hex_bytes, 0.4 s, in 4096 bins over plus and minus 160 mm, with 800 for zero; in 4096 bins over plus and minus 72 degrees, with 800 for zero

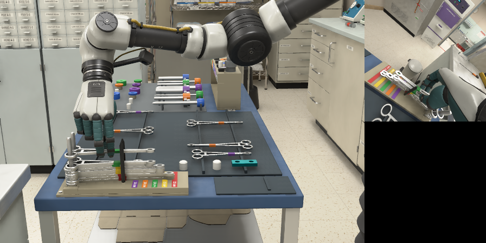R -158 339 879, 1 100 0, 5 0 -100, 7, tips 15 37 124, 24 58 125, 6 59 125, -10 43 56, -22 42 51. Base. Camera 426, 0 31 95, 100 1 0

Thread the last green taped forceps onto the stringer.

80280788D800800800FFF800800800800800800800800800800800800800800800800800800
